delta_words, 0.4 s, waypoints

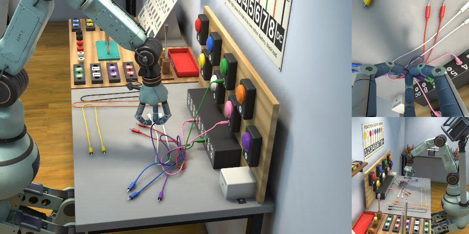R -32 870 1405, 10 99 5, 87 -11 49, 10, tips 0 -23 133, 7 1 136, -9 2 136. Base. Camera 988, 2 52 86, 100 -4 0

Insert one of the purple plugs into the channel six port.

R right 13 down 14 away 57 ccw 26 close 10t500501499i489499494m512498493 B500500500
